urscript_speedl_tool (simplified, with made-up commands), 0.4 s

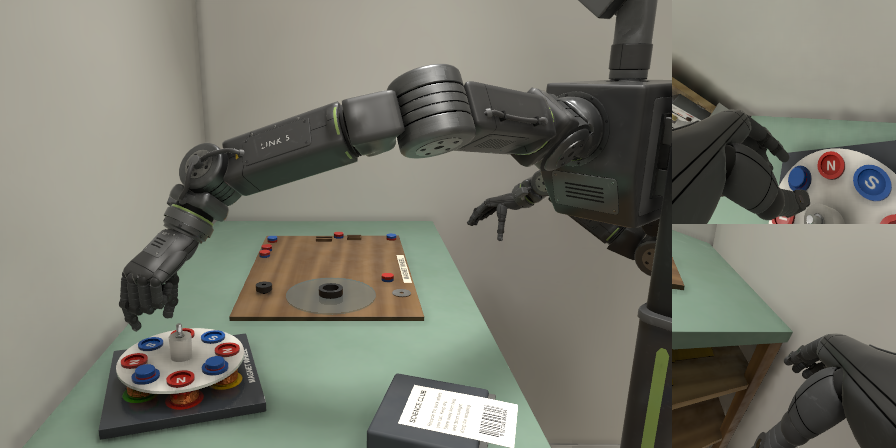R 387 417 1405, -35 93 -3, -58 -20 79, 81, tips 13 -10 103, 18 89 104, 3 90 105, -11 90 102, -24 88 86. L -243 315 674, -4 100 3, 65 0 76, 21, tips 13 -16 105, 13 -62 106, 6 -37 62, -8 -34 55, -18 -33 50. Base. Camera 430, 0 27 96, 100 1 0

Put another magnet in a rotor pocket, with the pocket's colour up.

right: speedl(in_tool([0.000, 0.001, 0.001, 0.00, 0.00, 0.00]), a=5)
right: rq_move(0)
right: set_thumb([0.000, 0.000, 0.000])
right: set_index([0.000, 0.000, 0.000])
right: set_middle([0.000, 0.000, 0.000])
right: set_ring([0.000, 0.000, 0.000])
right: set_little([0.000, 0.000, 0.000])
left: speedl(in_tool([0.002, 0.004, -0.002, 0.02, -0.04, 0.00]), a=5)
left: rq_move(190)
left: set_thumb([0.000, 0.000, 0.000])
left: set_index([0.000, 0.000, 0.000])
left: set_middle([0.000, 0.000, 0.000])
left: set_ring([0.000, 0.000, 0.000])
left: set_little([0.000, 0.000, 0.000])
set_base([0.000, 0.000, 0.000])
